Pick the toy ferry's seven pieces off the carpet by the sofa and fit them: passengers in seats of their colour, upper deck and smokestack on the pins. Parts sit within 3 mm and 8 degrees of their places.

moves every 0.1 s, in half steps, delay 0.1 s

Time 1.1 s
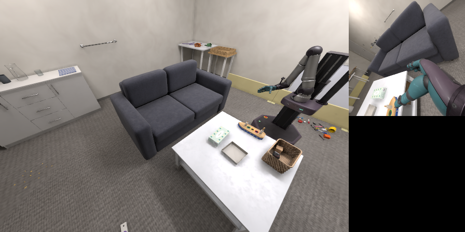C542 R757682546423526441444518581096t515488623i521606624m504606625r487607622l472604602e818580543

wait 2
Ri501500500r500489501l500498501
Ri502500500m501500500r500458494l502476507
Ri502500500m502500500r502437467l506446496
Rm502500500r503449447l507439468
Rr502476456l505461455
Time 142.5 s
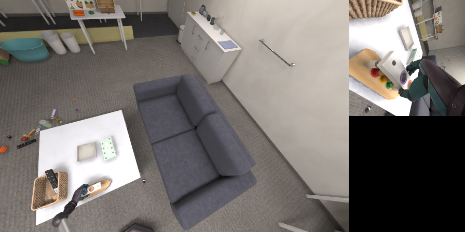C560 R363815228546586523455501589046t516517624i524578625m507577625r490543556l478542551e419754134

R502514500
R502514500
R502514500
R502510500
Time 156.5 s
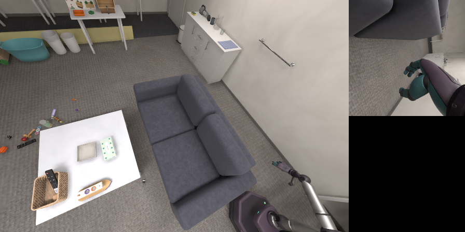C560 R826788288539585536422511561040t515519624i523575625m506575625r490540566l479539559e818729168

B508441515
B507444515
B506447514
B506450512
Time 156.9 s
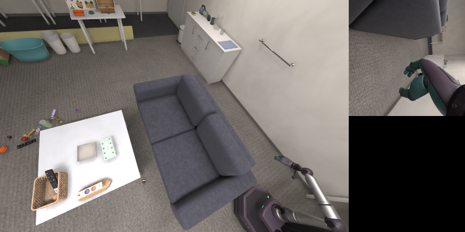C560 R839788302538585537419511558040t515519624i523575625m506575625r490540566l479539559e836729182

B506453512
B505456511
B504459510
B504463509
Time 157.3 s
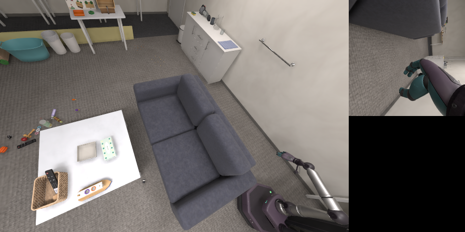C560 R848788311537585538417511555040t515519624i523575625m506575625r490540566l479539559e848729190

B504466509
B504470508
B503474507
B503478505
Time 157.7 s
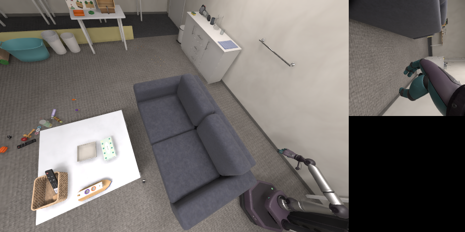C560 R856788320536585539416511553040t515519624i523575625m506575625r490540566l479539559e859729199

B502481505
B502485504
B501489503
B501493501
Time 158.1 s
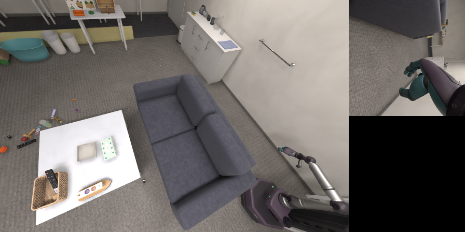C560 R860788324535585540415511552040t515519624i523575625m506575625r490540566l479539559e865729204

hold
B501498501
B504497502
B508493504
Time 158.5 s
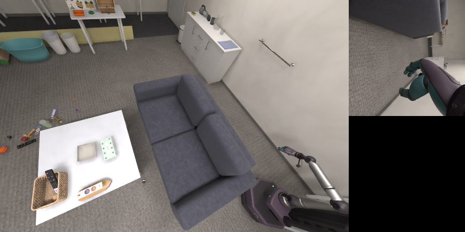C560 R860788325535585540415511552040t515519624i523575625m506575625r490540566l479539559e866729206

B512490505
B515488507
B518486508
B521483510
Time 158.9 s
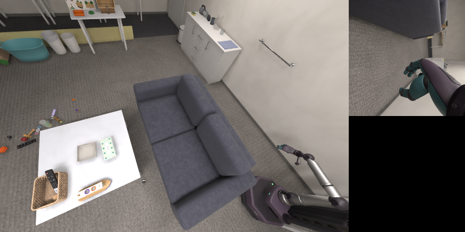C560 R858788333534585541414511550040t515519624i523575625m506575625r490540566l479539559e866729213

B525479511
B528477513
B532474514
B535472516
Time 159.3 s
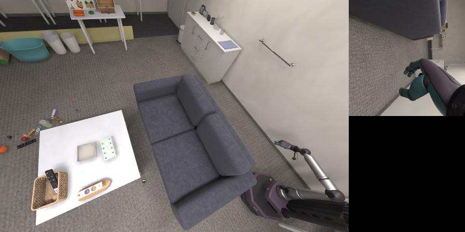C560 R855788344533585542413511548040t515519624i523575625m506575625r490540566l479539559e867729223

B538470517
B540468518
B543466519
B546464521
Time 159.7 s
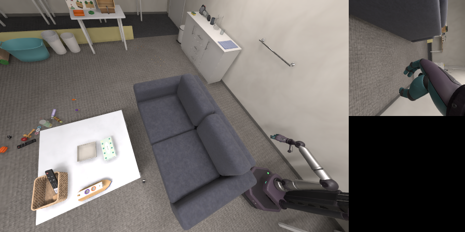C560 R849788364531585543411511543040t515519624i523575625m506575625r490540566l479539559e867729242

B549462522
B551460523
B552458523
B554457524
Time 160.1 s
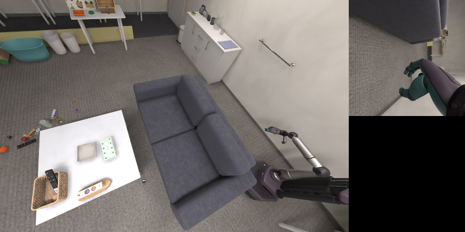C560 R838788391528585545408511537040t515519624i523575625m506575625r490540566l479539559e864729274

B556456525
B558455526
B560453527
B561452527
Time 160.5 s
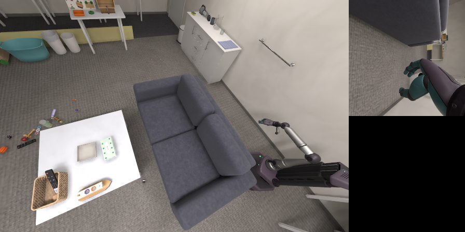C560 R827788414525585547405511531040t515519624i523575625m506575625r490540566l479539559e861729295

B562452527
B562452528
B562451528
B563451528
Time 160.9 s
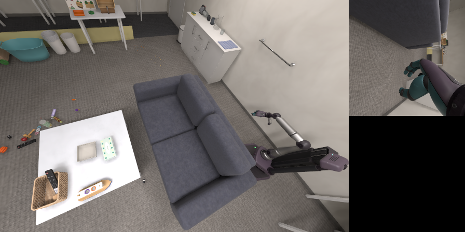C560 R809788446521585549403511522040t515519624i523575625m506575625r490540566l479539559e853729334

B563451528
B563451529
B563451528
B562451528
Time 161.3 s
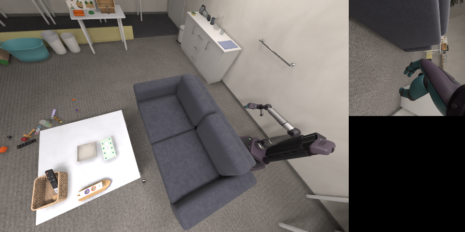C560 R793788469517585550402511515040t515519624i523575625m506575625r490540566l479539559e846729357

B561452527
B560453527
B559454526
B558454526
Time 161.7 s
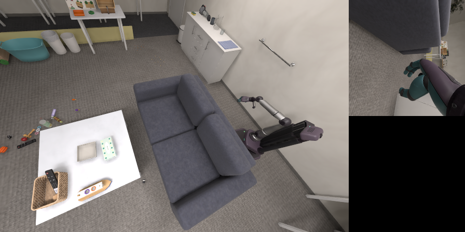C560 R773788494513585552401511508040t515519624i523575625m506575625r490540566l479539559e834729387

B557455525
B555457525
B553459524
B550461523
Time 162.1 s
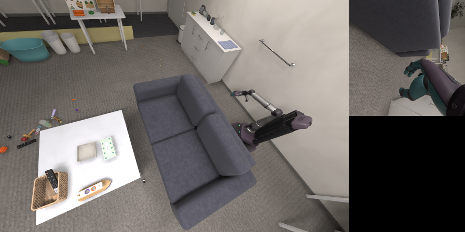C560 R753789515509585552401511500040t515519624i523575625m506575625r490540566l479539559e822729413

B548462521
B545464520
B543466519
B540468518
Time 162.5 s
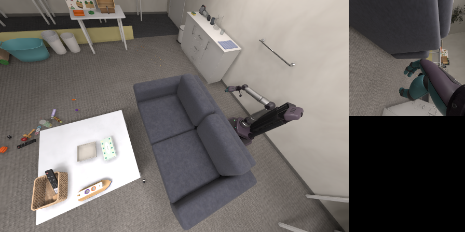C560 R735789532506585553401511494040t515519624i523575625m506575625r490540566l479539559e810729435

B538470517
B535472516
B531475514
B528477513
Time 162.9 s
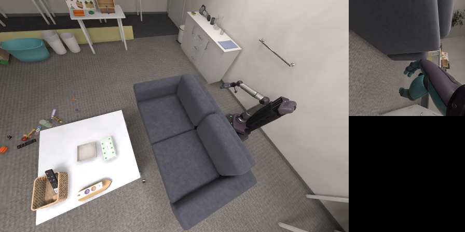C560 R720789545504585553401511490040t515519624i523575625m506575625r490540566l479539559e799729452

B525480511
B522483510
B518486508
B514488507
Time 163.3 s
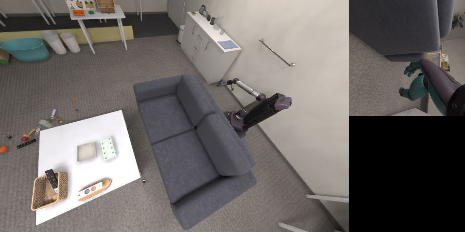C560 R710789553502585553402511486040t515519624i523575625m506575625r490540566l479539559e790729464

B511491505
B507494503
B504497502
hold
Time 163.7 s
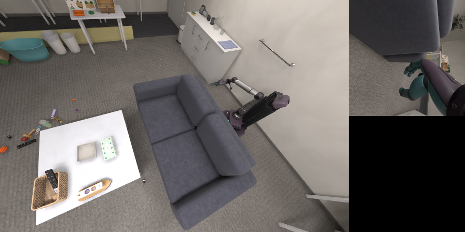C560 R706789556501585553402511485040t515519624i523575625m506575625r490540566l479539559e788729468

hold
hold
hold
B501498500
B503496501
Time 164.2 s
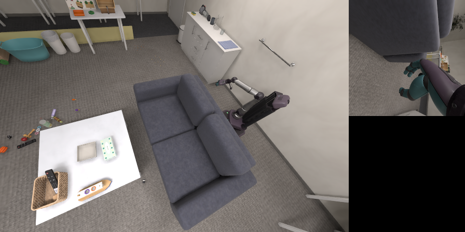C560 R706788556501585553402511485040t515519624i523575625m506575625r490540566l479539559e787729468

B506492502
B509489503
B511486504
B513483504
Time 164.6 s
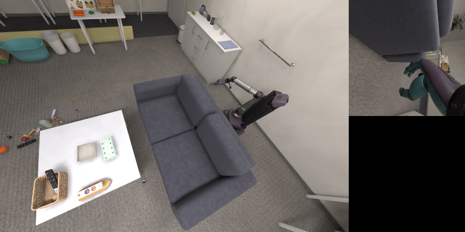C560 R704788559501585553402511485040t515519624i523575625m506575625r490540566l479539559e786729471

B515480505
B517477505
B520475506
B522472507
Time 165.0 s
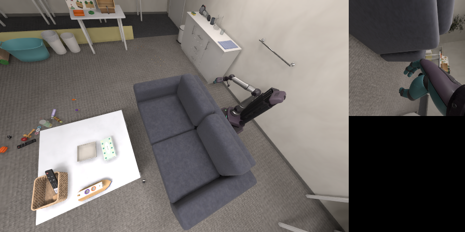C560 R699788568500585553402511483040t515519624i523575625m506575625r490540566l479539559e782729480

B524469508
B526466509
B528463509
B530461510
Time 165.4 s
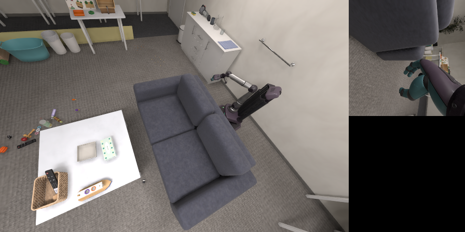C560 R690788580499585553402511481040t515519624i523575625m506575625r490540566l479539559e776729494

B532459510
B534457511
B535454511
B537452512
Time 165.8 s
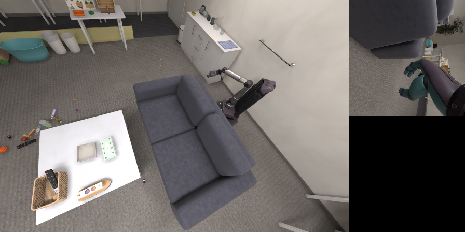C560 R678788597497585553403511478040t515519624i523575625m506575625r490540566l479539559e767729513

B538450512
B540448513
B542446513
B543445514
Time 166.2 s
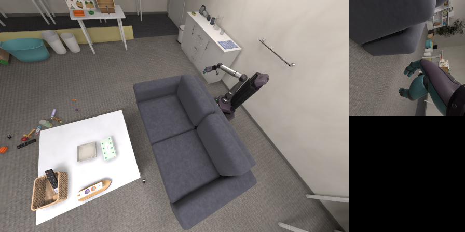C560 R664788617495585553404511475040t515519624i523575625m506575625r490540566l479539559e756729536

B544443514
B545442515
B546441515
B547440515
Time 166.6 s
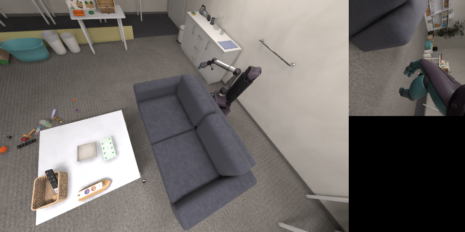C560 R646788639493585553405511471040t515519624i523575625m506575625r490540566l479539559e742729561

B548439515
B549438515
B549437516
B549437516
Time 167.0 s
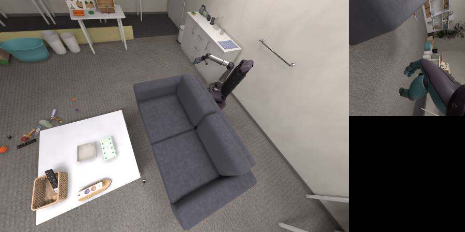C560 R626788661491585553406511467040t515519624i523575625m506575625r490540566l479539559e725729587

B549436516
B549436516
B550436516
B550437516
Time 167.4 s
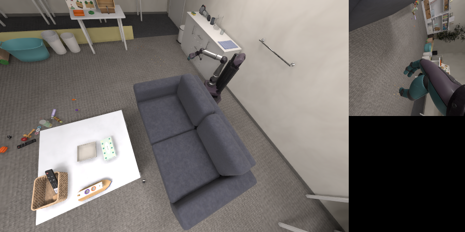C560 R604788684488585552408511462040t515519624i523575625m506575625r490540566l479539559e707729615

B550437516
B549437516
B549437515
B548438515
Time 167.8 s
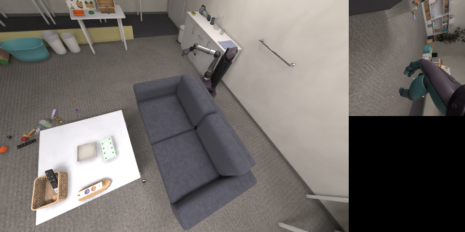C560 R582788705486585551410511458040t515519624i523575625m506575625r490540566l479539559e687729641

B547439515
B547440515
B546441515
B545442515
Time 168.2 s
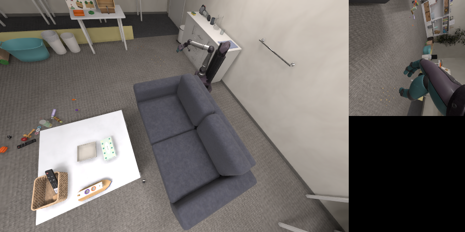C560 R559788725484585551412511454040t515519624i523575625m506575625r490540566l479539559e667729665

B544444514
B543445514
B541447513
B539448513
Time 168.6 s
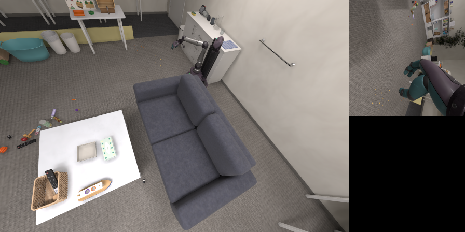C560 R535788743482585550414511450040t515519624i523575625m506575625r490540566l479539559e643729692

B538450512
B537452512
B536455511
B534457511
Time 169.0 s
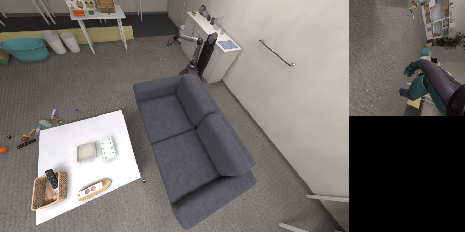C560 R516788757480585549416511447040t515519624i523575625m506575625r490540566l479539559e625729709

B532459510
B529461510
B527464509
B525467508
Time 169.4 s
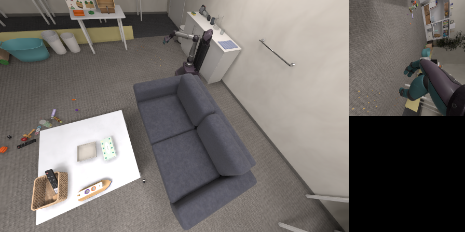C560 R502788767479585549417511445040t515519624i523575625m506575625r490540566l479539559e614729720

B524470507
B522472507
B519475507
B517478506
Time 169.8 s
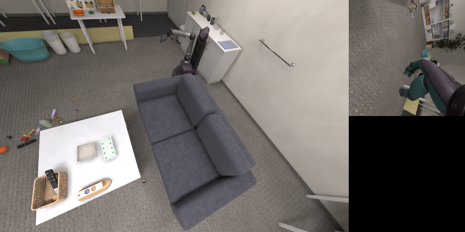C560 R489788775478585548418511443040t515519624i523575625m506575625r490540566l479539559e602729731

B515481505
B513483504
B510486503
B507490502
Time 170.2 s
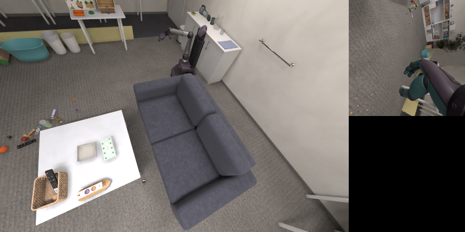C560 R482788780477585548419511442040t515519624i523575625m506575625r490540566l479539559e595729738

B505493502
hold
B502499501
B505500501
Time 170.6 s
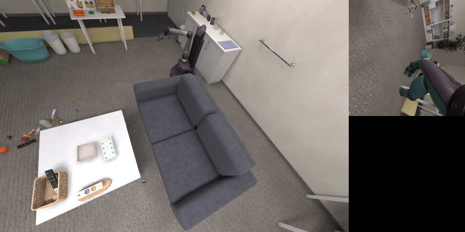C560 R479789781477585548419511442040t515519624i523575625m506575625r490540566l479539559e592729740

B511500502
B519501504
B525501505
B531501507
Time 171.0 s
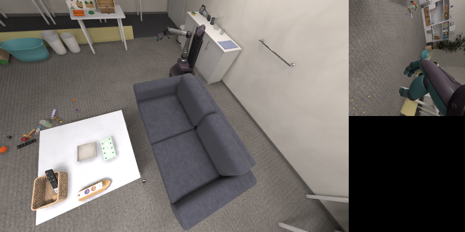C560 R474788779476585548420511441040t515519624i523575625m506575625r490540566l479539559e588729739

B537501508
B543502510
B548502511
B553502512
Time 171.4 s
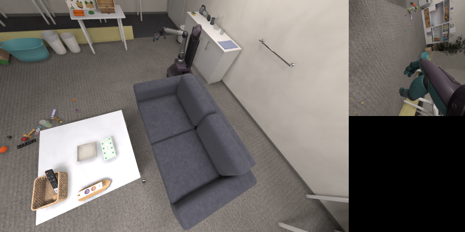C560 R458788772475585547421511439040t515519624i523575625m506575625r490540566l479539559e574729735

B558502512
B562503513
B566503515
B569503516
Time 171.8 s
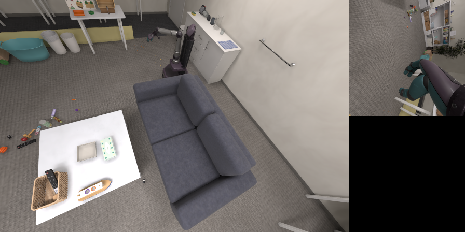C560 R430788759473585546424511436040t515519624i523575625m506575625r490540566l479539559e545729726

B572503516
B574503516
B576503517
B577504517
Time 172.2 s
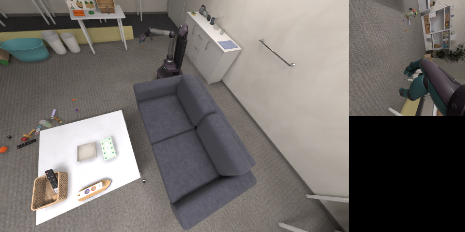C560 R399788743471585545427511433040t515519624i523575625m506575625r490540566l479539559e516729716

B578504517
B578504517
B577503517
B576503517
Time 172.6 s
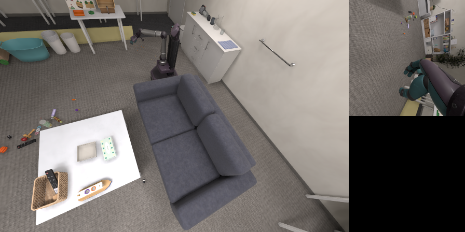C560 R372788727469585543430511429040t515519624i523575625m506575625r490540566l479539559e493729707

B574504517
B572504516
B569503515
B566502515
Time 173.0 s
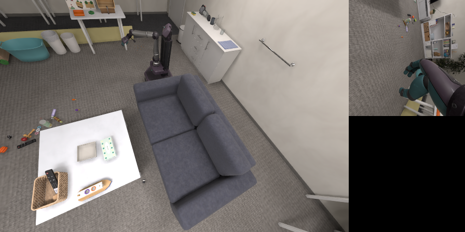C560 R344788708467585542433511426040t515519624i523575625m506575625r490540566l479539559e465729693

B562502514
B558503513
B553503511
B548502511
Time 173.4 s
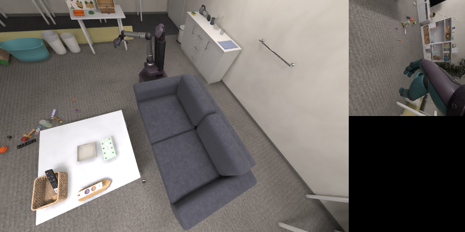C560 R318788690465585541437511423040t515519624i523575625m506575625r490540566l479539559e437729679

B543501510
B537501508
B531501506
B524501505
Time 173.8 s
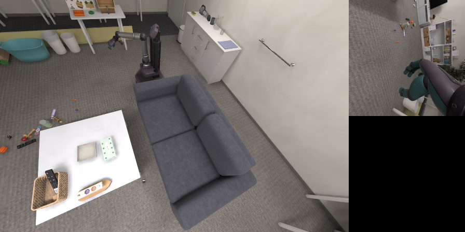C560 R304788679465585540438511422040t515519624i523575625m506575625r490540566l479539559e424729671

B518501505
B512501503
hold
hold
